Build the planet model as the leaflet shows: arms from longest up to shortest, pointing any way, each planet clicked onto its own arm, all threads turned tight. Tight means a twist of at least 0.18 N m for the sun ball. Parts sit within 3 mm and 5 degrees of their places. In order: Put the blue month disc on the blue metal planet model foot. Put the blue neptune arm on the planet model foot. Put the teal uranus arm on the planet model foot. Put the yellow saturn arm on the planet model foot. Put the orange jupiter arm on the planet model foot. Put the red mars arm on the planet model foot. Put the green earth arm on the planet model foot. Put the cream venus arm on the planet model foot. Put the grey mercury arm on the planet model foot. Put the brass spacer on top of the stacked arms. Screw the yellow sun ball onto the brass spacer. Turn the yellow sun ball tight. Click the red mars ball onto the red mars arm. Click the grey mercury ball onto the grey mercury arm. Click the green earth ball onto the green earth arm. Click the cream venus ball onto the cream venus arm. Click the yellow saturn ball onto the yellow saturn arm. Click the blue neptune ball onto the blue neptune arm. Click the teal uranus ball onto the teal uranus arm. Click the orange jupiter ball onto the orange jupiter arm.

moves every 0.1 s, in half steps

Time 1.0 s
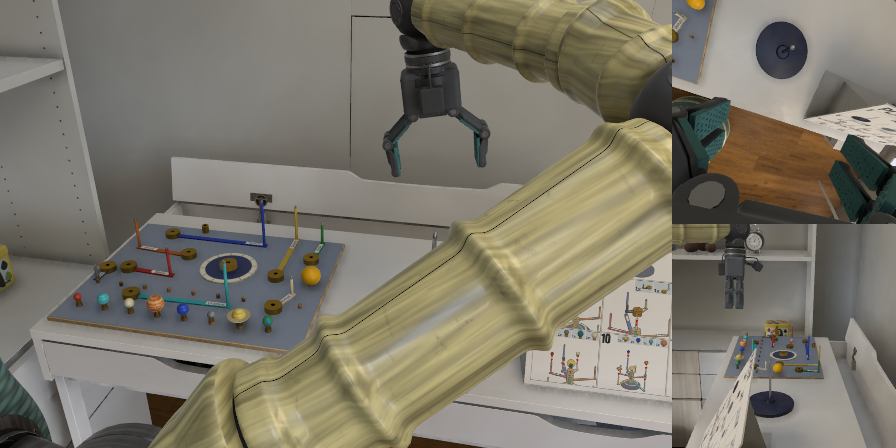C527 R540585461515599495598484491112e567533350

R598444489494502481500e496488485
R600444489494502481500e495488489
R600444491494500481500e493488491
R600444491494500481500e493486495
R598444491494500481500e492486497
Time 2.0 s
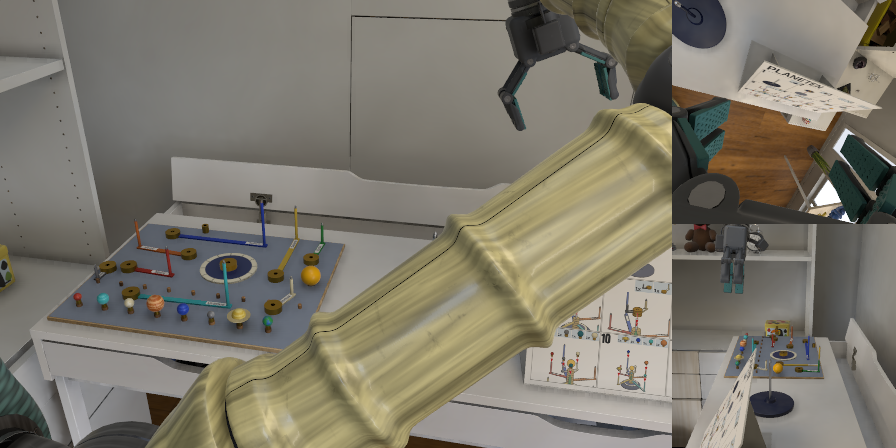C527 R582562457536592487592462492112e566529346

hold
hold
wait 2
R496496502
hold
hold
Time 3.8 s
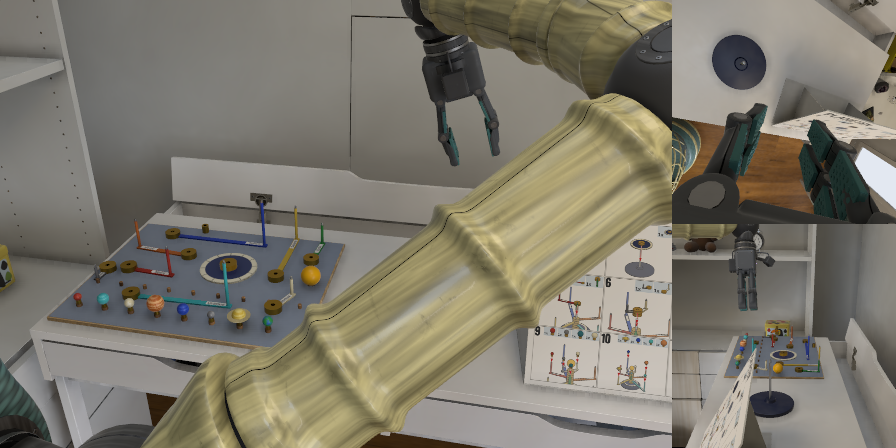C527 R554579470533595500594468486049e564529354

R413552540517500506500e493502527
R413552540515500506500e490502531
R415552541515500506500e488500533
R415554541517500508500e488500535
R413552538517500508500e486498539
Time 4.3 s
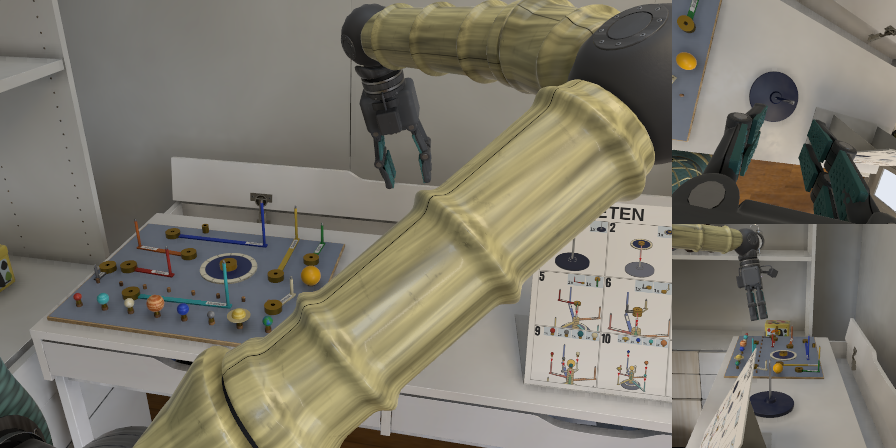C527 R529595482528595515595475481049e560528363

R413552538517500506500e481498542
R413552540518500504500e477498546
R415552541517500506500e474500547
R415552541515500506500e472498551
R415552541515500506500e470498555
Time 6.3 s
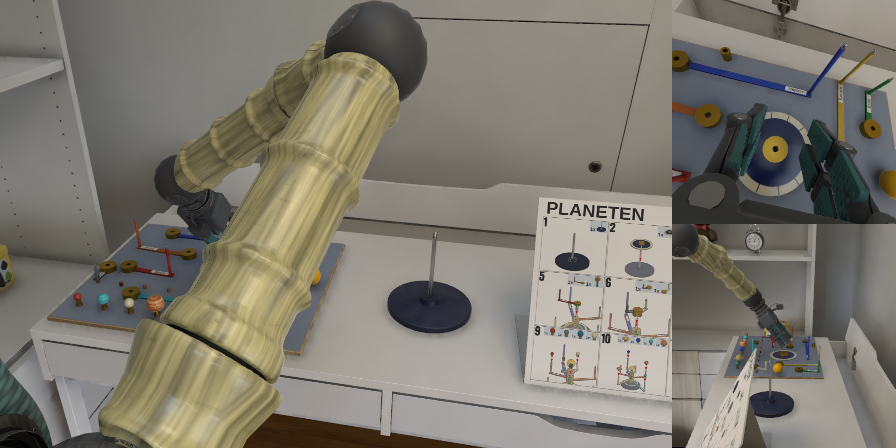C527 R445647521517579559596500472049e513535422

hold
hold
R500520502
R500542504
R500550504
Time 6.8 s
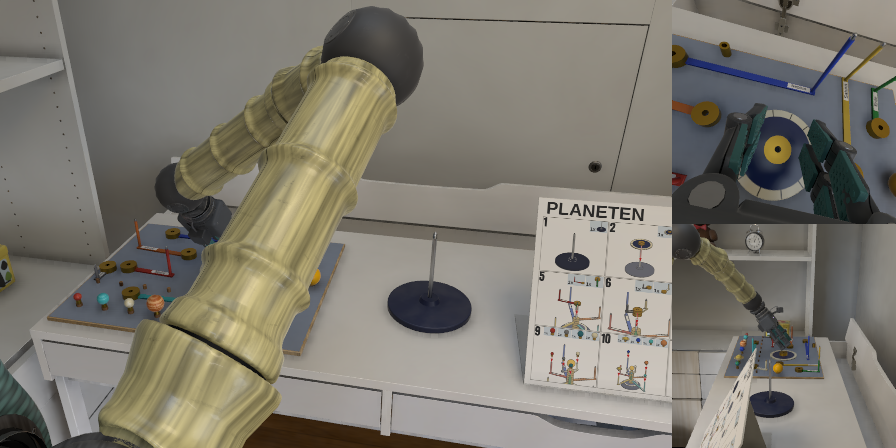C527 R444651521517579559596500473049e512538424

R500540502
R500522498
hold
hold
R500498500500500500460
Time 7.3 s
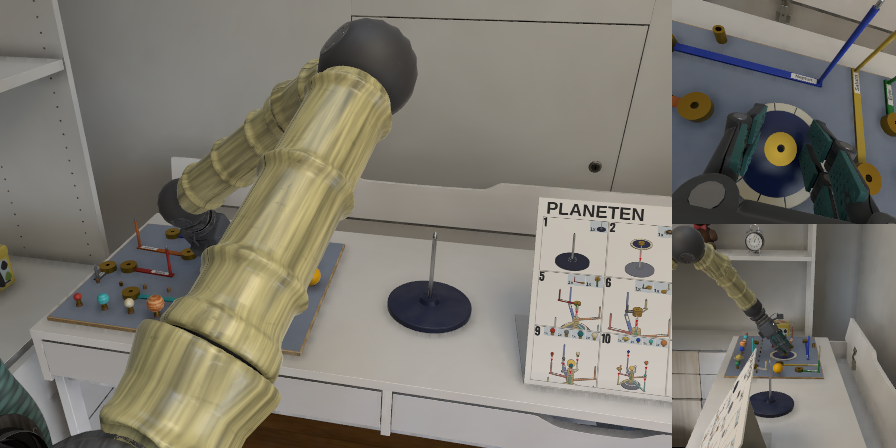C527 R445657521517579559596500472049e511540427

R500498500500500500460
R500500500500500500460
R498500500500500500490
R498500500500500500490
R500500500500500500490
R500500500
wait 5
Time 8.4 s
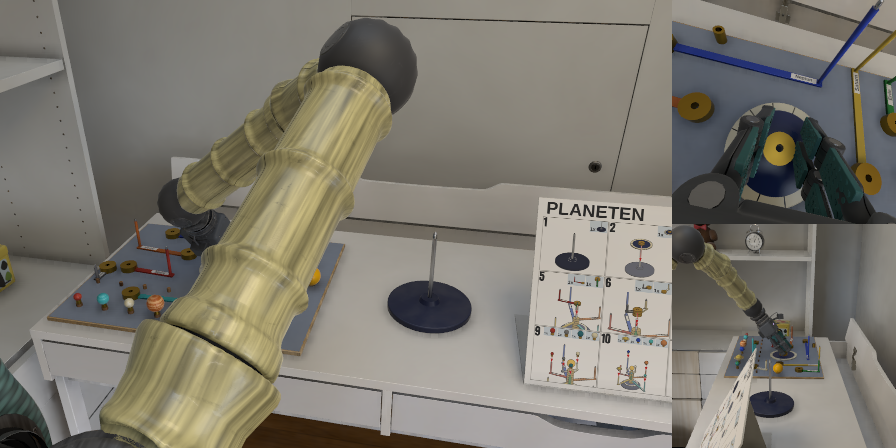C527 R445657521517579559596500472033e511540427

R500484500e507496493
R502464500e512486485
R517440494e522470470
R534424488e534460454
R555424480e551462441
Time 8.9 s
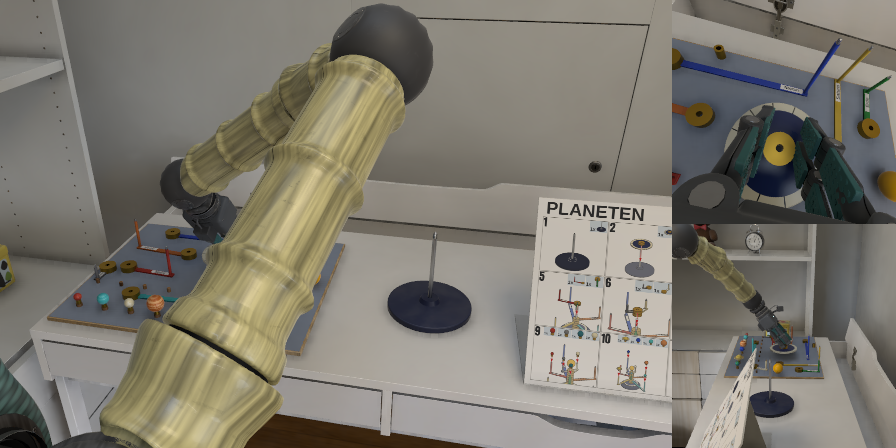C527 R448646520517579559596500472033e516535420

R575432474e564468433
R586442472e570474430
R590450470e573482428
R594456469e573490426
R596462469e571496424
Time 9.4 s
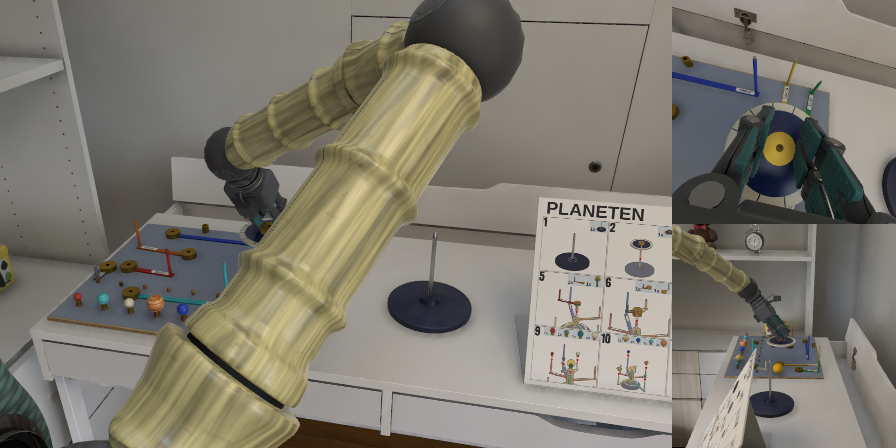C527 R469631513517579559596500473033e535529401

R596464469e569502423
R596466469e569506421
R598468467e567512421
R598472467e563516421
R598470469e559520420
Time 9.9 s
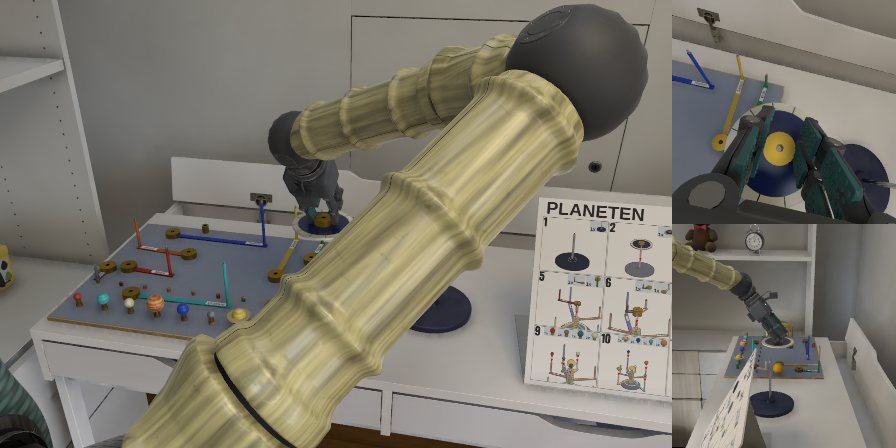C527 R499622504516579559596500473033e555531379

R596470469e557524420
R596470467e555528420
R592472468e549530425
R573478476e537526442
R548484485
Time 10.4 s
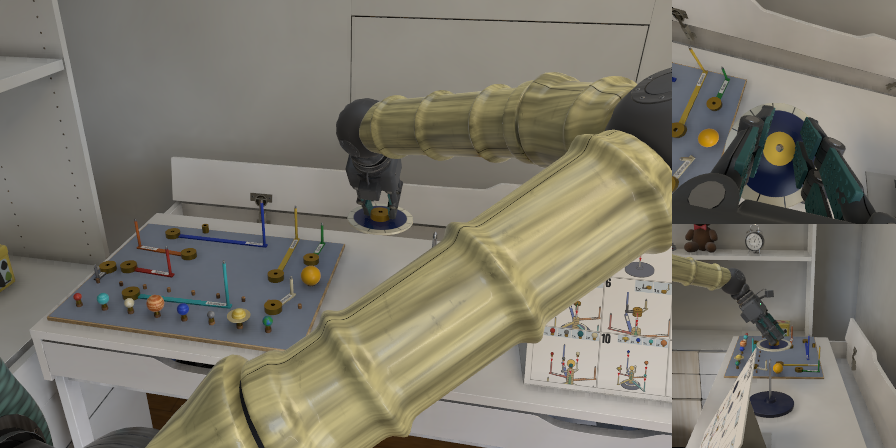C527 R524615496516579559596501473033e569539359

R523490493
hold
hold
hold
R517498494500500498500
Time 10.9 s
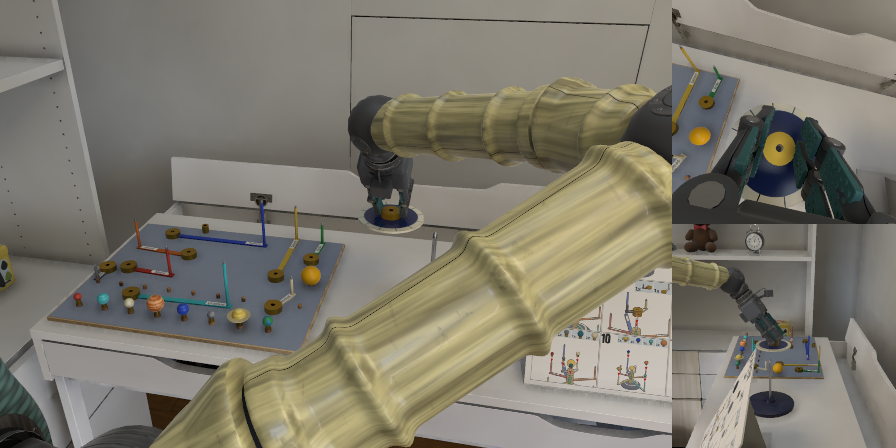C527 R527614495517579559596500472033e570540356

R538498488498500496500
R561500481499500494500e522526464
R573502476497500492500e527534457
R567510477497500494500
R548518483499502494500
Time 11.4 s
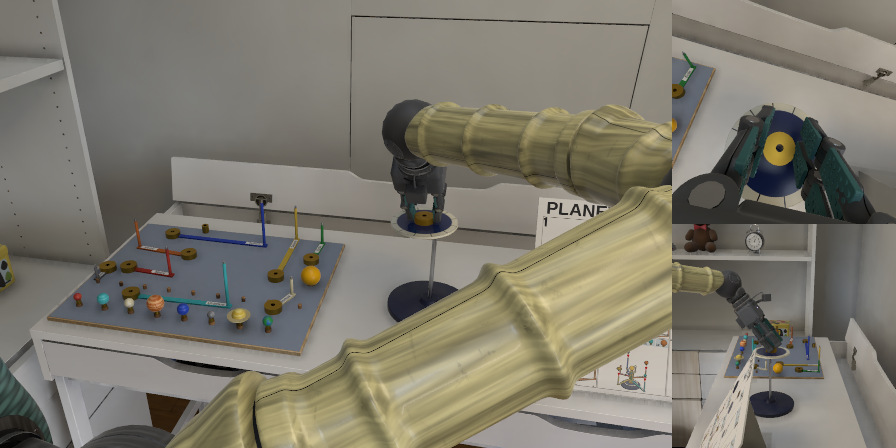C527 R543615490521579558596495473033e576547347

R523520493
R506518497
R498514500
R496512502
R496512502
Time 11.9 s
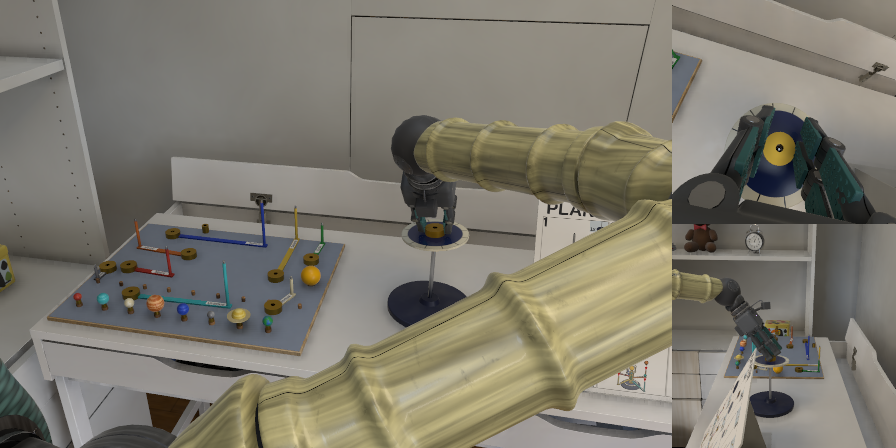C527 R546620489523578558596493472033e577549347

R496510502500498502500
R500510500503498508500
R502510498504500515500
R502506498505500511500
R500500500502500504500
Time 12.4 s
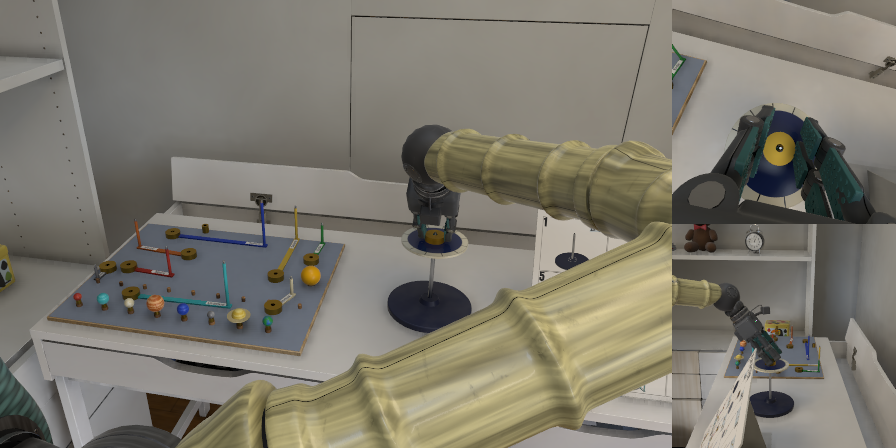C527 R547623489517579559596500473033e579554345

hold
hold
R498516500
R498540500e505518509
R498568502e508526515
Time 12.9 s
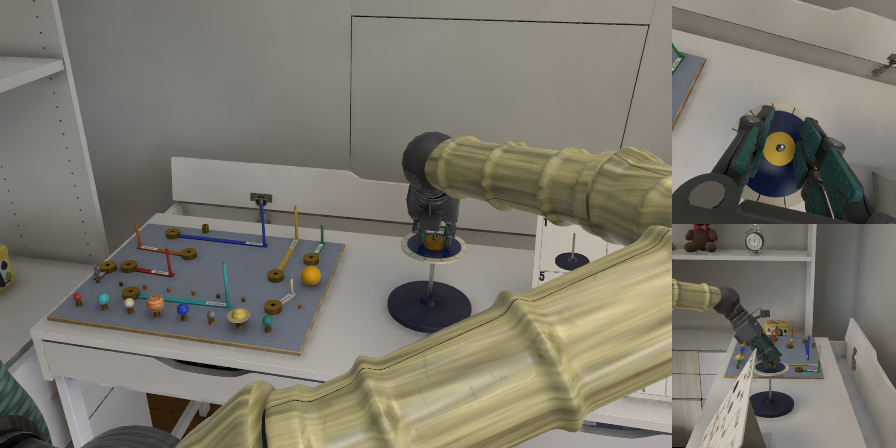C527 R547627489517579559596500472033e580555345

R498582502
R498588502
R498586502
R498570500
R498548500500500500516
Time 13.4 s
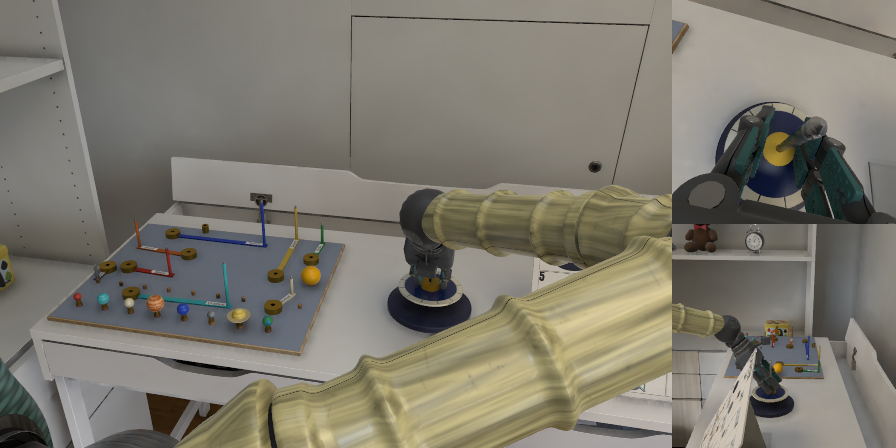C527 R547650489517579559596500472033e581561351

R498522500
R498506500
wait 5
R500500500
hold
hold
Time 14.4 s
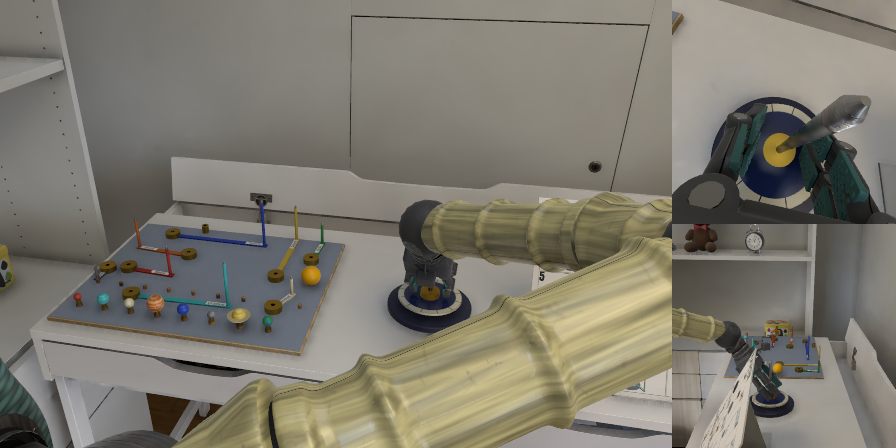C527 R547653489517579559596500472049e581562352

hold
R495484487e506508483
R493466475500500500497e510510465
R487444458e512510447
R478426447500502500500e513510437
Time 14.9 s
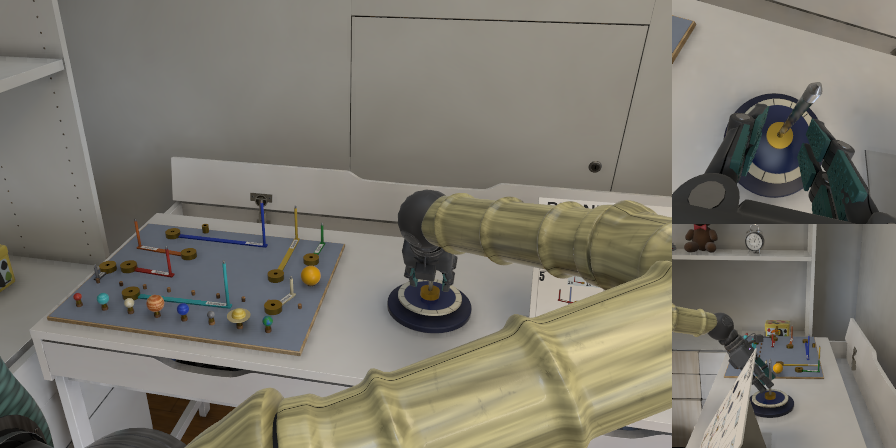C527 R545644482517579560596501472046e583563345

R470418442498504500500e513514441
R462416445498506500500e513532457
R449418456498506500500e513536475
R437424467498506500500e504516502
R421436487496506500500e488468535
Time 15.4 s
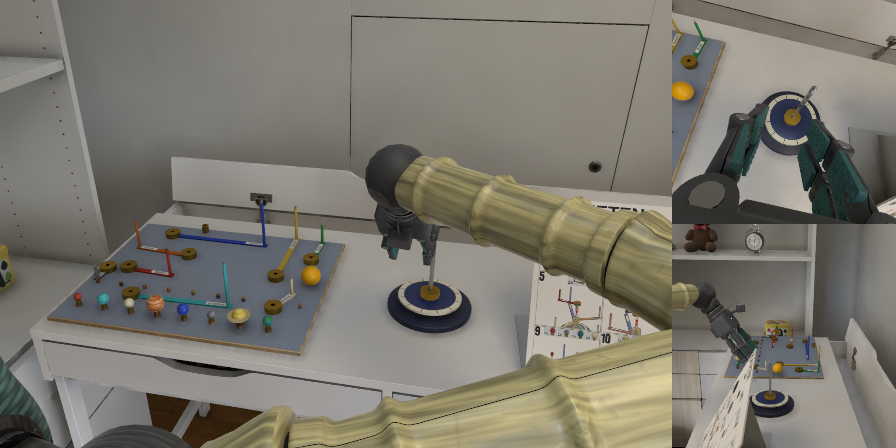C527 R532622470520579558595500467046e586570336

R407452505496508502500e471426563
R398470527498508500500
R399488541498506500500
R405504554498504502500
R411514560500504502500e433436607
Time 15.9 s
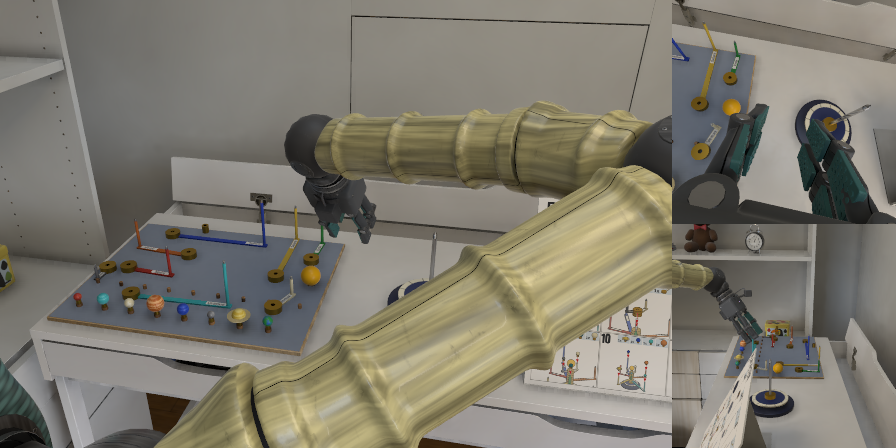C527 R508617478523580555593500462046e573546358

R414520563500506502500e431450609
R416524565500506502500e427460608
R416524567500506502500e425468606
R416526567498504500500e424478602
R418526567498504500500e420486600
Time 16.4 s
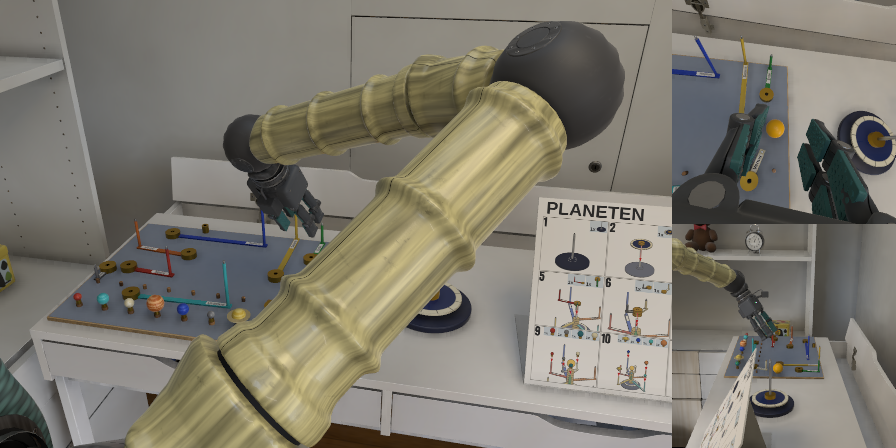C527 R483625497526582552590499456046e552535388

R418526567500506502500e421492592
R418524567500506502500e420498587
R418524565500506502500e418504583
R418524567e418510581
R418524567500504500500e417514577
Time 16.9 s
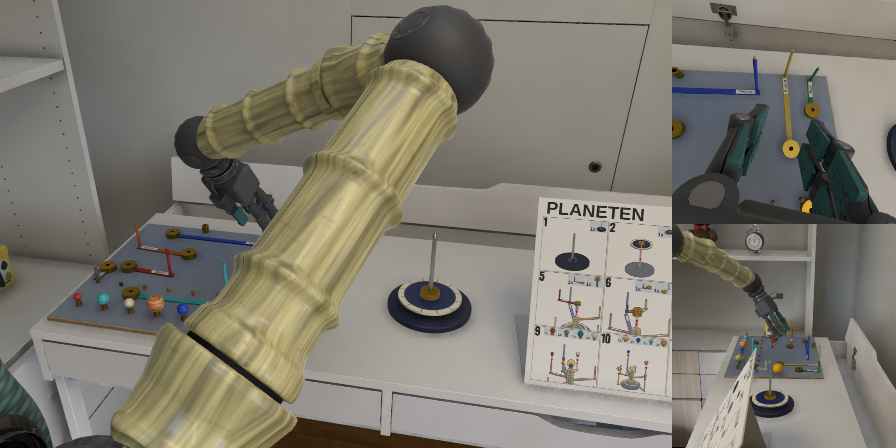C527 R460631515528582549587500451046e529535412

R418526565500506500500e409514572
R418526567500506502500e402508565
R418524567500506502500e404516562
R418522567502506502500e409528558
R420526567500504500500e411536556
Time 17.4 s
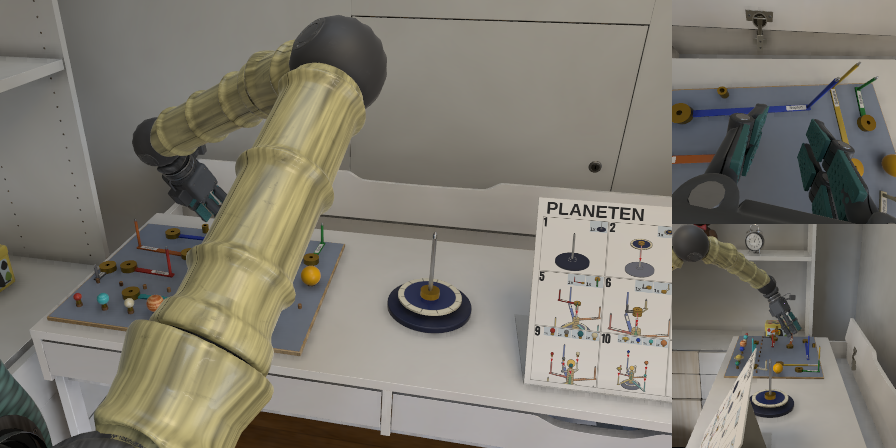C527 R437639533530583547584500446046e502540430

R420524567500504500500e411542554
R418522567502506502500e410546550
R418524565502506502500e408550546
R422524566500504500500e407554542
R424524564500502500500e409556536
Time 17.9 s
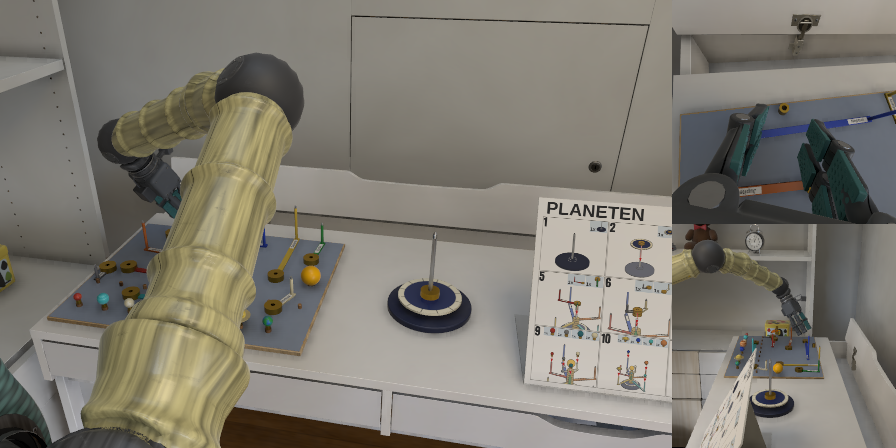C527 R417645549532584544581500442046e477553443

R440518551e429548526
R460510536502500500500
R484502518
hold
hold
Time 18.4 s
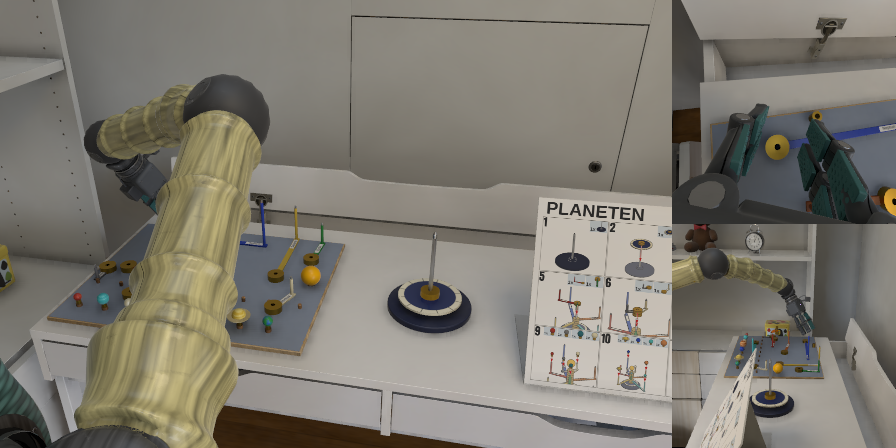C527 R407648557532584544581500441046e465561447

R502498500
hold
hold
R502520500
R504542502
R502552502e497530510
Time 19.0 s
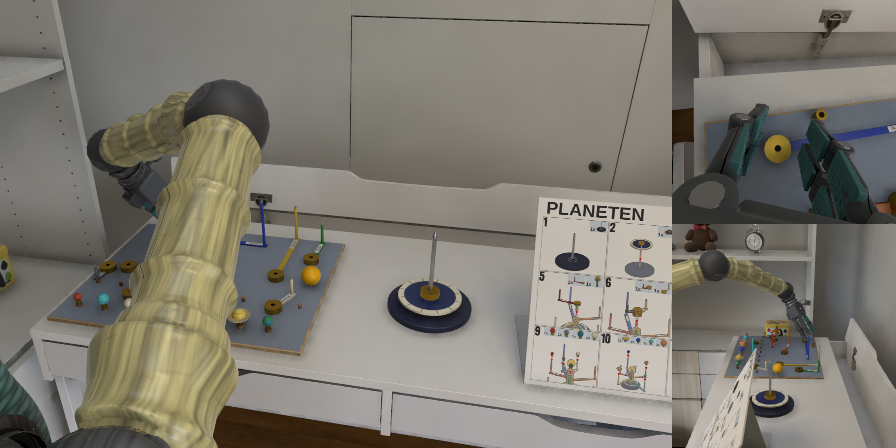C527 R407654558532584544581500442046e464563448

R500542502e499526508
R500524500e500514504
hold
R500500498
R502500498500500500460
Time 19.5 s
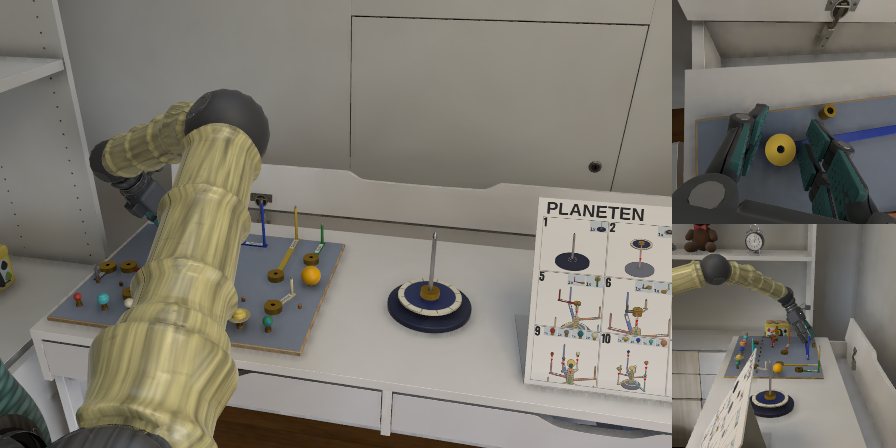C527 R407659558532584544581500442046e464566449

R502500500500500500460
R500500500500500500460
R498498500500500500467
hold
hold
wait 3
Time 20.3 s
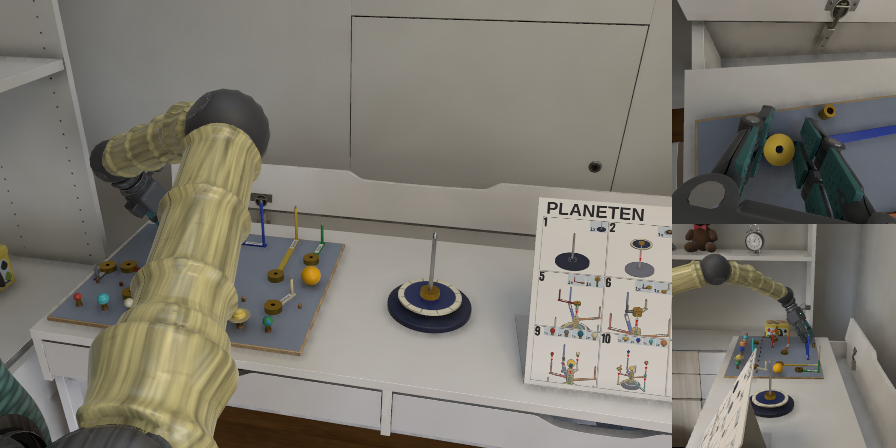C527 R407659558532584544581500442033e464566449

R502484498
R509468495
R534460482e540466486
R562460469500498500500e571456480
R583464459500496500500e590448472
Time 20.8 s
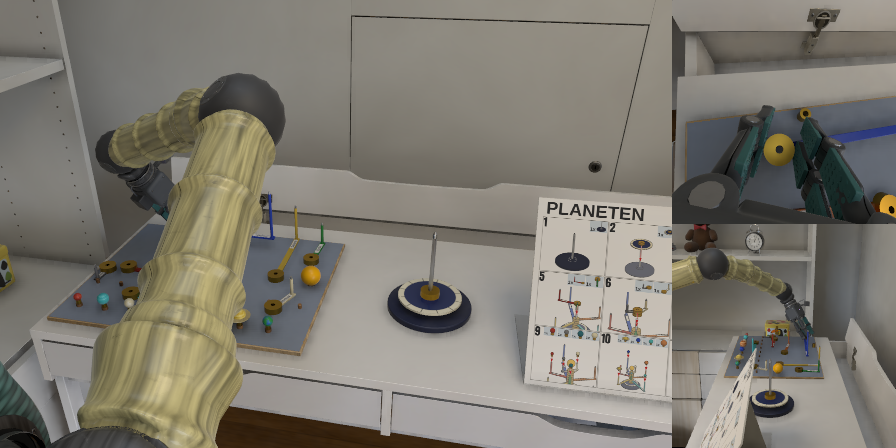C527 R415651554532584545582500442033e473559446

R592466454498494500500e597448465
R592470452498494500500e599454459
R594472454498494500500e598460457
R596472453498494500500e596462453
R594472452498492500500e595466446
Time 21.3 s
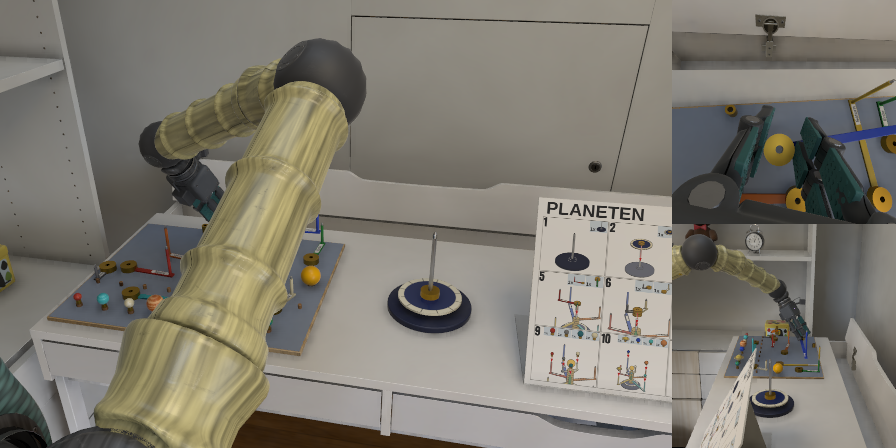C527 R440643542529584547585500447033e499546435

R594472452498492500500e593472444
R594474452498494500500e591476442
R594474454500494500500e592480438
R594474454500492500500e588484436
R594474452498492500500e586488431
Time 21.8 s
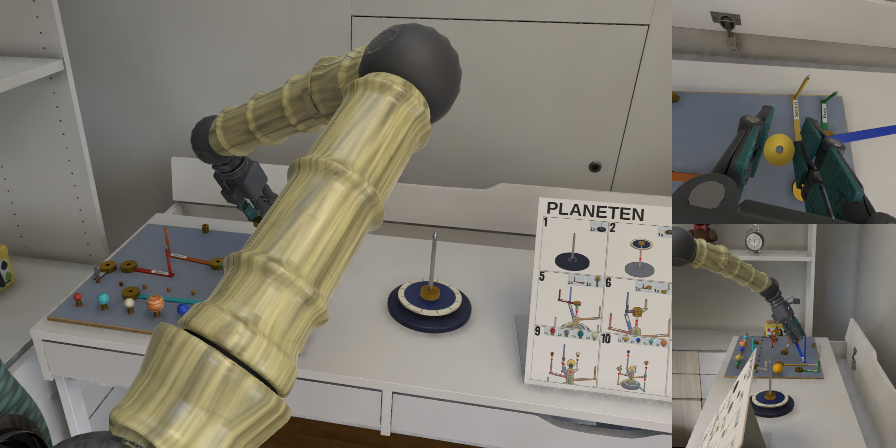C527 R466636529525584549589500454033e525540418

R594474454498492500500e585492427
R594474454500494500500e581496425
R594474452500494500500e579500423
R592474452498494500500e578506420
R592474454498492500500e574510420
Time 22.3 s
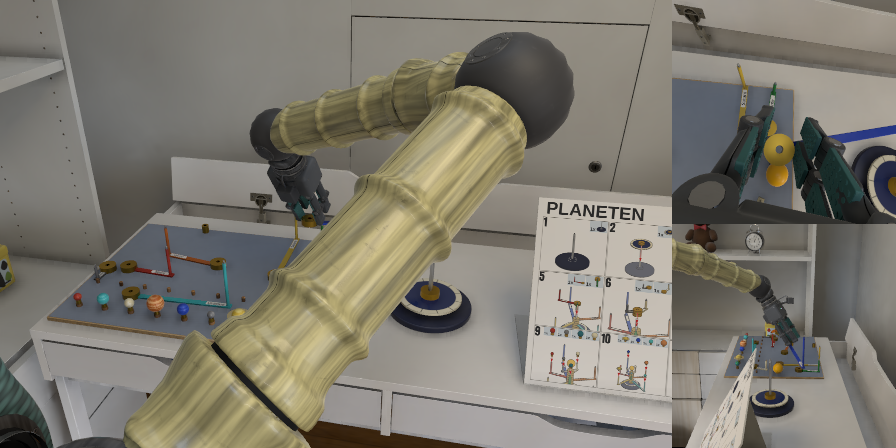C527 R489630518522584550592501460033e548540397

R592476454500492498500e572516416
R592474454500494498500e568520413
R594474454498494500500e564524413
R592472454498492500500e563528411
R592472452500492500500e558534412
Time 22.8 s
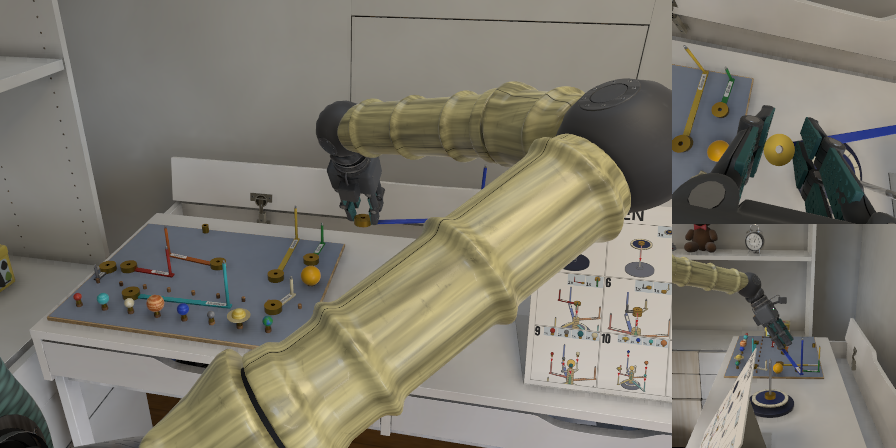C527 R515623506518584551594500467033e567546373

R592474454500494500500e554540414
R592474456500494500500e548544417
R585476457e541546424
R568480466498498498500
R547486477
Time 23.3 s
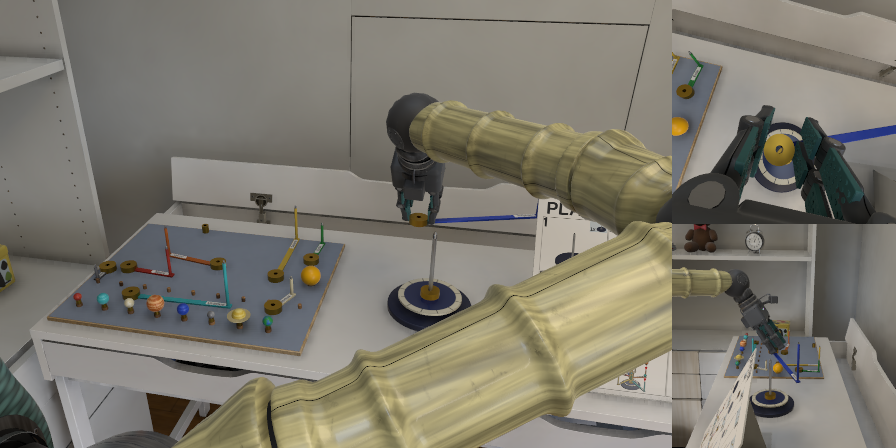C527 R541616493514584553596501473033e580558352

R521492490
hold
hold
R498498500
R500498498
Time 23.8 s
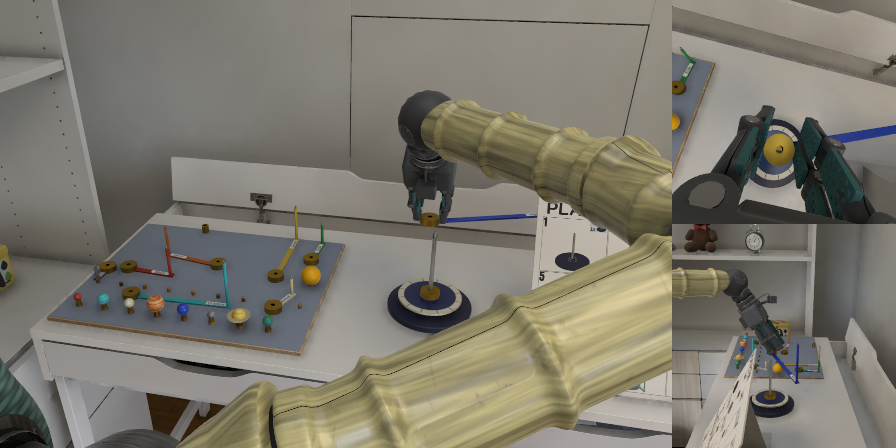C527 R545615491515584552596500472033e580559350

R505500494500500496500
R509504491499500492500
R509512491497500490500
R505518494497500492500
R500518500
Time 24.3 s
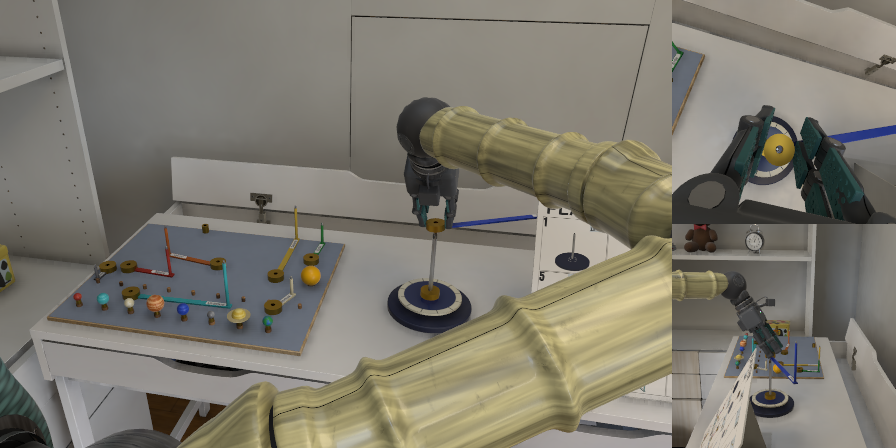C527 R547617490520584551596494473033e580559349

R498516500
R496514500
R496512500
R496510500
R498510500
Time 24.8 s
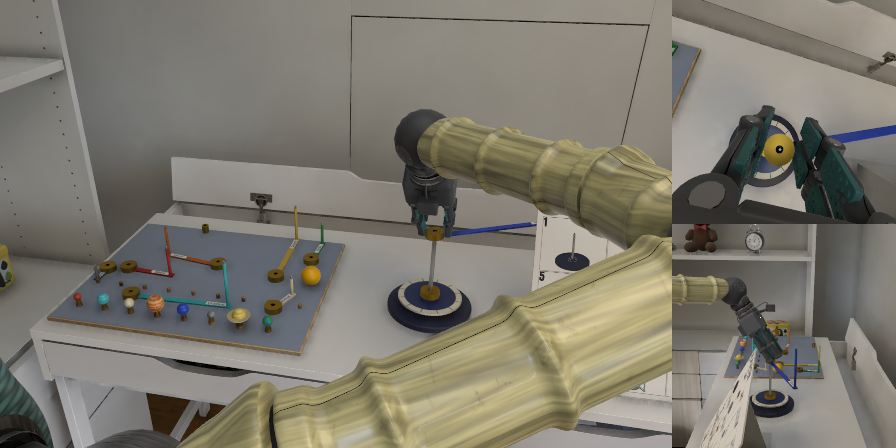C527 R547622490521584551596493473033e580559350

R500512500503500508500
R502510498504500515500
R502506498503500510500
hold
hold
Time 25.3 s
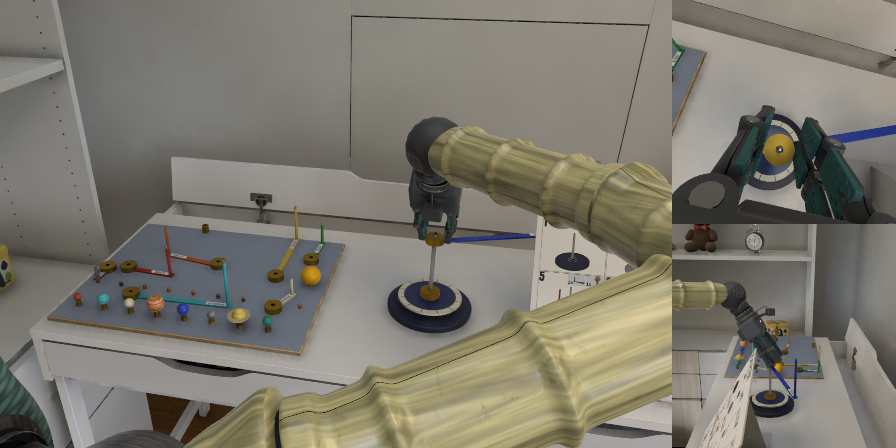C527 R547624490515584552596500473033e582563348

hold
R498516500
R498536500e504514504
R500558500e505522507
R500572500e505522509
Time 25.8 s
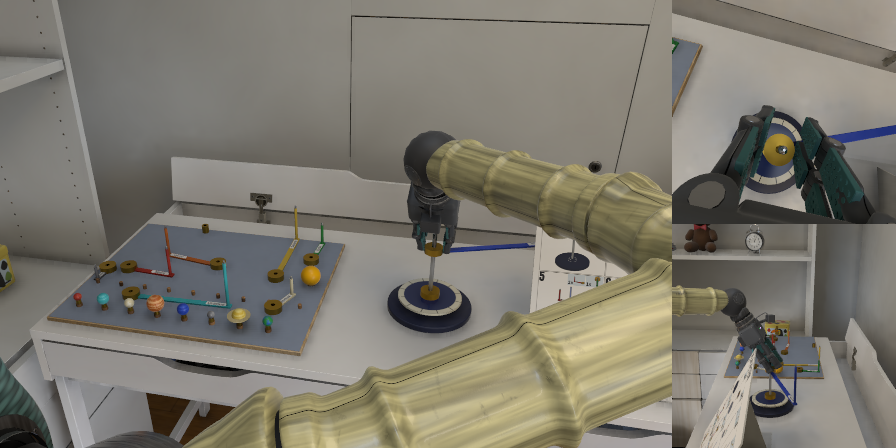C527 R547630490515584552596500473033e583565349

R498578500e503518512
R498574500e503518512
R498558500
R498540500500500500514
R498520500
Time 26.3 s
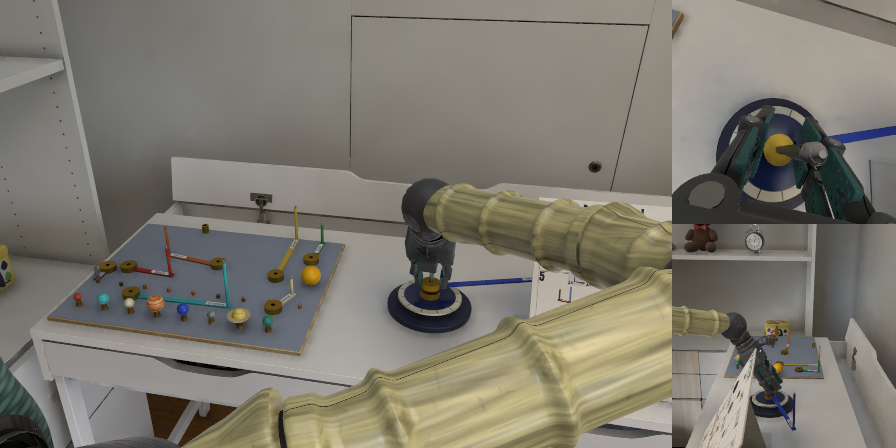C527 R547649490515584553596500472034e583569352

hold
hold
hold
hold
R497482490
R493462477
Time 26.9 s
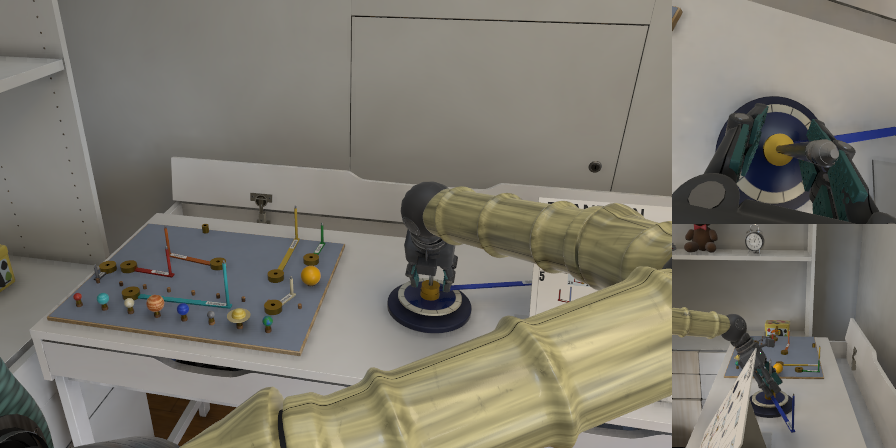C527 R547649489515584552596500472047e583570352

R484438460500504500500
R480420449500508500500
R470410446500512500500e507502459
R460410445498516500500
R445414449498518502500
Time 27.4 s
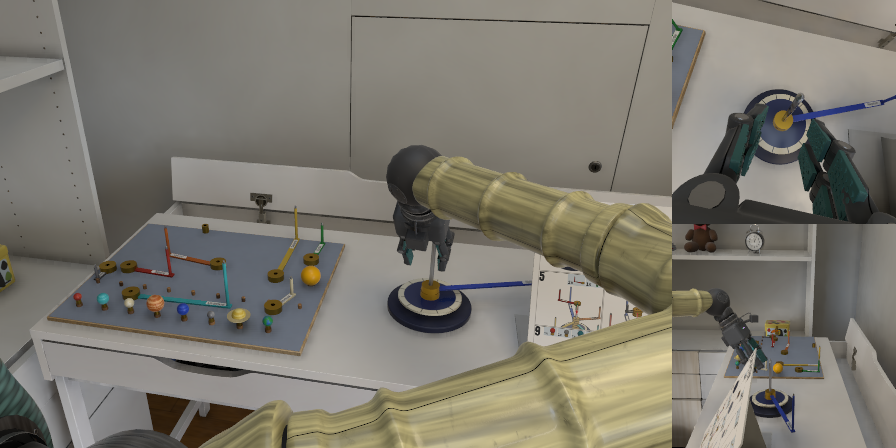C527 R540628476519584551593500464047e585570341

R433420456498518500500
R415436466498518500500
R402452479498518500500e464420548
R392470492498518500500e454412567
R389488503498518502500e442408582
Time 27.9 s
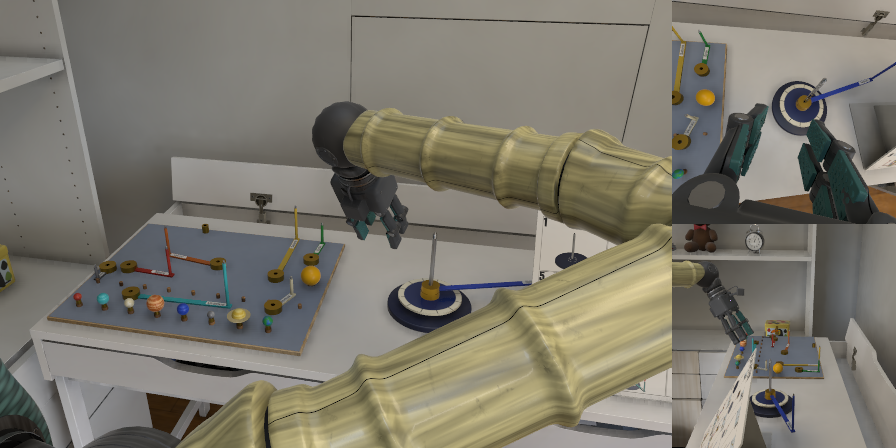C527 R517613468527584547586500449047e578552349

R388502511498518502500e431412593
R389514518498516500500e424422602
R391522524498516500500e419434606
R392526528500518502500e411444607
R394528528500518502500e408456604
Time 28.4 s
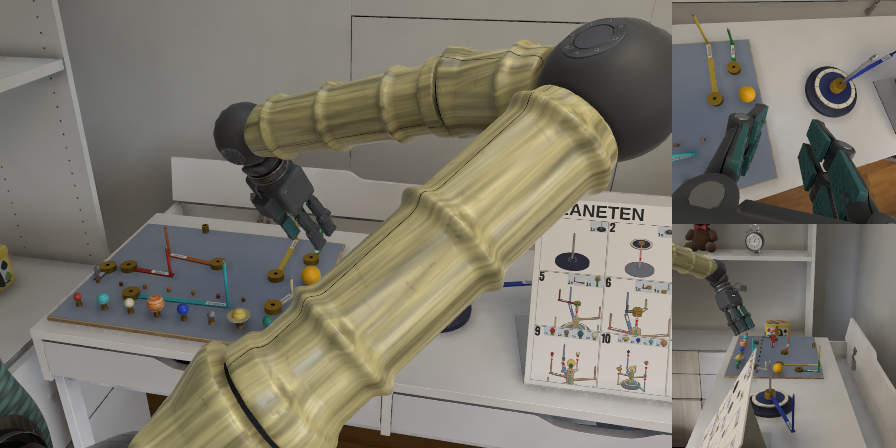C527 R490616472534585541577499437047e556531377

R396528528500516502500e406464602
R396530528500516502500e404474598
R396530528500516502500e401482593
R396530528500516502500e399490587
R394528528500516502500e398498585
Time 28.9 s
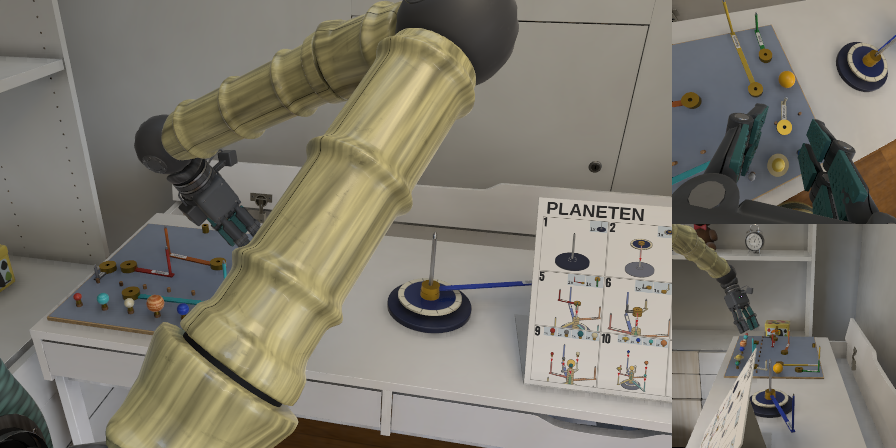C527 R459625480540585533565500424047e528524403

R394530528500516502500e396504581
R396530530500516502500e395510575
R398532529500516502500e398516569
R398534527500518502500e398522565
R396534528502518502500e397528559
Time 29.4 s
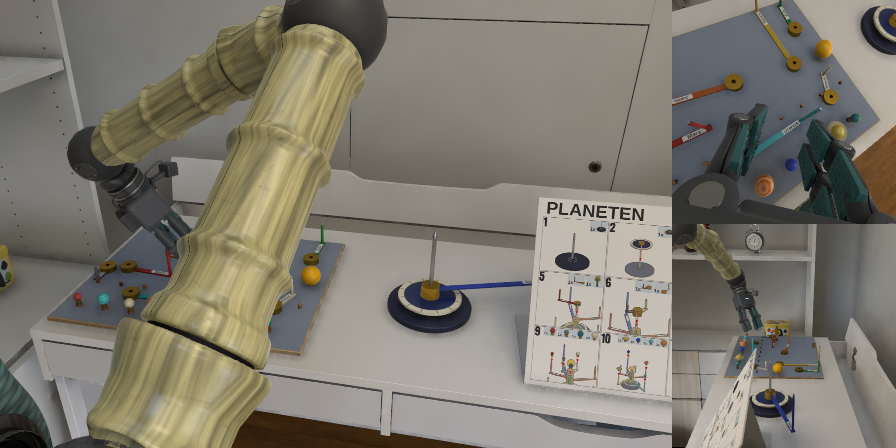C527 R433633487543586526552499415047e498527423

R398538529502516500500e397534555
R402542527500512500500e404540551
R409546524500510502500e412540544
R434546517e436536533
R461538510e462528520
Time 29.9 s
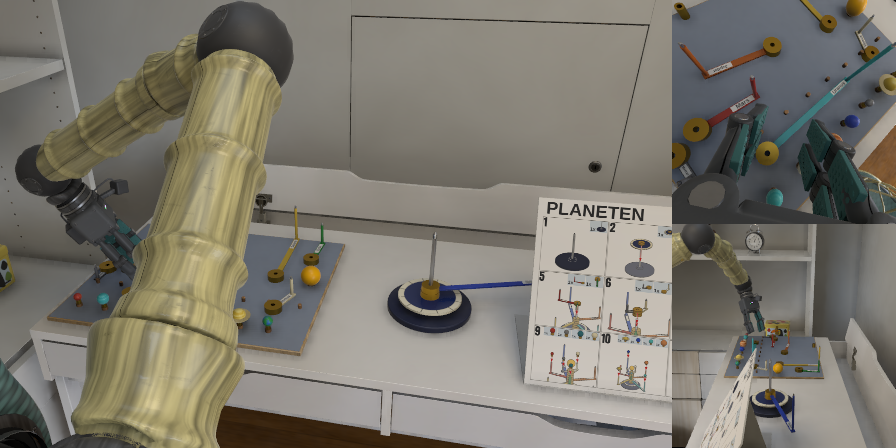C527 R405646494546586520540499409047e473538436

R485522504
hold
hold
hold
hold
